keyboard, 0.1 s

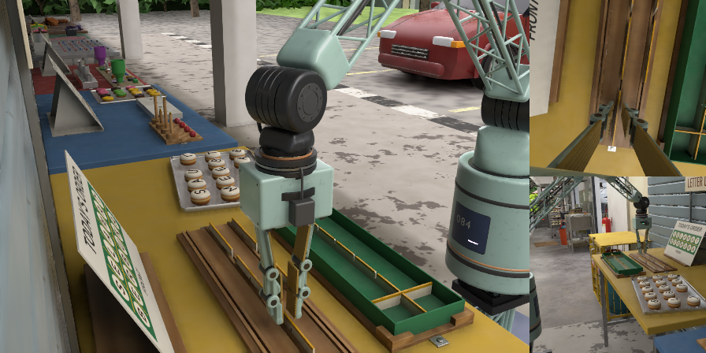R 28 486 680, 0 100 0, 91 0 42, 20. Camera 532, 0 36 93, 100 1 0

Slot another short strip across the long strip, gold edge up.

> f3
